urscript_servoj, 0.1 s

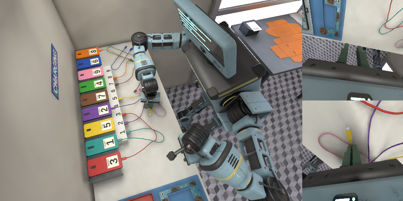R joints 115 23 -96 114 86 -84 21, 406 -46 887, 0 1 -100, 94 -35 0, 3. L joints 137 72 -81 124 111 -110 54, 370 342 1092, 1 2 -100, -2 -100 -2, 23. Torso joints 407. Base. Camera 566 494 1857, -15 -51 -85, -96 29 0
servoj([2.0127, 0.3992, -1.6791, 1.9814, 1.5048, -1.4615, 0.3705]) # right
rq_move(248) # right
servoj([2.3833, 1.2598, -1.4114, 2.1583, 1.9292, -1.9170, 0.9433]) # left
rq_move(201) # left
set_torso([0.407])
set_base([0.000, 0.000, 0.0000])

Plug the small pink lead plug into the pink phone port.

servoj([2.0150, 0.3876, -1.6868, 2.0068, 1.5057, -1.4566, 0.0571]) # right
rq_move(245) # right
servoj([2.3814, 1.2604, -1.4126, 2.1589, 1.9280, -1.9157, 0.9429]) # left
